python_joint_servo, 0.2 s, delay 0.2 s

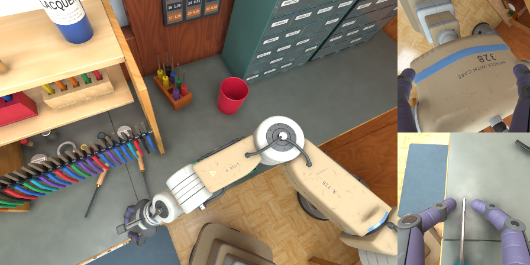R joints 93 33 -102 89 -42 -5 -170, 547 -133 16, 44 43 -79, 71 -71 0, 18, tips 0 -18 146, 0 17 146. L joints 156 17 -131 93 14 86 -38, 251 70 342, -39 -33 -86, -4 -93 37, 126, tips 0 75 146, 0 -74 147. Torso joints 587. Camera 413 -217 664, 7 -39 -92, -94 -34 8
right.servo_j([1.617, 0.568, -1.779, 1.546, -0.732, -0.091, -2.966])
right.gripper.move(0.018)
right.move_thumb(0.000, -0.018, 0.146)
right.move_index(0.000, 0.017, 0.146)
left.servo_j([2.719, 0.301, -2.289, 1.615, 0.244, 1.496, -0.666])
left.gripper.move(0.126)
left.move_thumb(0.000, 0.075, 0.146)
left.move_index(0.000, -0.074, 0.147)
torso.move(0.587)

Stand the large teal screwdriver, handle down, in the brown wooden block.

right.servo_j([1.616, 0.567, -1.780, 1.544, -0.732, -0.091, -2.967])
right.gripper.move(0.008)
right.move_thumb(0.000, -0.011, 0.146)
right.move_index(0.000, 0.011, 0.146)
left.servo_j([2.718, 0.301, -2.289, 1.613, 0.245, 1.496, -0.666])
